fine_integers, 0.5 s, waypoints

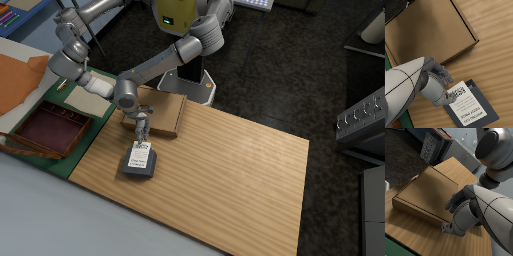R 690 -70 142, 0 0 -100, -4 100 0, 36, tips 14 25 134, 25 77 135, 6 76 135, -11 77 131. L 801 103 93, 70 17 -69, 67 16 73, 29, tips 15 -28 134, 25 -73 136, 6 -73 135, -11 -73 131. Base. Camera 996 400 812, -40 -13 -90, -34 94 1
69015,-6952,14234,643,-31404,2,3556,1435,2478,13384,2480,7662,13529,635,7646,13499,-1138,7705,13101,80053,10282,9270,15552,19716,8520,2866,1487,-2830,13441,2464,-7287,13555,649,-7344,13495,-1139,-7337,13126,0,0,0

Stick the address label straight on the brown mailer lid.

69007,-6914,14152,642,-31404,5,3583,1446,2444,13390,2477,7668,13576,638,7628,13500,-1144,7823,13108,80649,10574,8120,14862,18881,9515,2345,1501,-3115,13441,2462,-6995,13554,651,-7339,13498,-1136,-7143,13124,5,-7,-2
